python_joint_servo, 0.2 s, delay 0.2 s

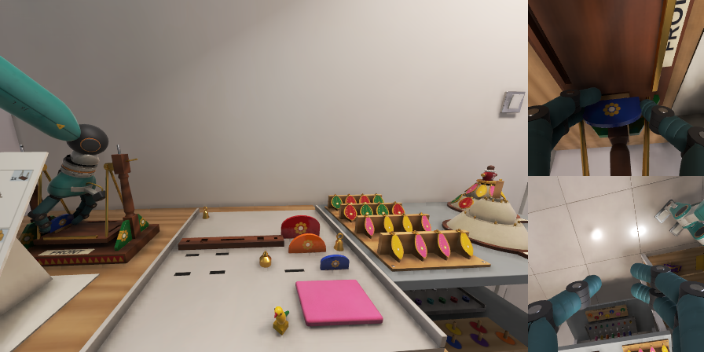R joints 5 146 -4 104 -35 71 56, 363 -407 328, 1 1 -100, -65 76 0, 29, tips 0 -24 145, 12 23 146, -12 23 147. L joints 86 124 -125 96 -97 61 -148, 94 737 77, -33 32 -89, -77 -64 6, 46, tips 0 32 145, 12 -23 145, -12 -39 147. Torso joints 476. Base. Head 46 11. Camera 173 67 284, 68 70 -20, 72 -70 0
right.servo_j([0.095, 2.550, -0.074, 1.814, -0.610, 1.233, 0.970])
right.gripper.move(0.029)
right.move_thumb(0.000, -0.024, 0.145)
right.move_index(0.012, 0.023, 0.146)
right.move_middle(-0.012, 0.023, 0.147)
left.servo_j([1.505, 2.166, -2.180, 1.682, -1.701, 1.071, -2.589])
left.gripper.move(0.046)
left.move_thumb(0.000, 0.032, 0.145)
left.move_index(0.012, -0.023, 0.145)
left.move_middle(-0.012, -0.039, 0.147)
torso.move(0.476)
base.move(0.000, 0.000, 0.000)
head.move(0.798, 0.200)

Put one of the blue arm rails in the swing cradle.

right.gripper.move(0.030)
right.move_thumb(0.000, -0.024, 0.146)
left.servo_j([1.502, 2.156, -2.189, 1.677, -1.698, 1.058, -2.583])
left.gripper.move(0.031)
left.move_thumb(0.000, 0.023, 0.143)
left.move_index(0.012, -0.022, 0.144)
left.move_middle(-0.012, -0.023, 0.145)
head.move(0.796, 0.200)
